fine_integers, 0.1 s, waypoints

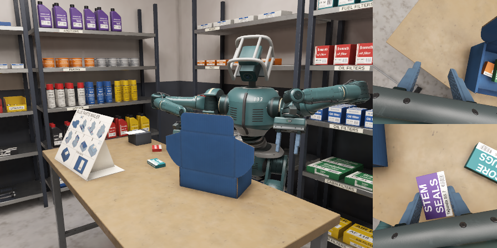R 368 -240 857, 30 5 -95, 18 -98 0, 49. L 486 278 981, 42 1 -91, -1 -100 -2, 55. Base. Camera 1593 477 1303, -85 -48 -20, -49 87 -1
36829,-23959,85726,-30661,-2787,-4798,4857,48649,27829,98052,-30525,269,-6711,5473,0,0,0

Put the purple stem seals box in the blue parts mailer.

39724,-19442,88726,-30689,-2890,-4836,4454,48653,27886,98024,-30544,380,-6862,5473,-13,19,0
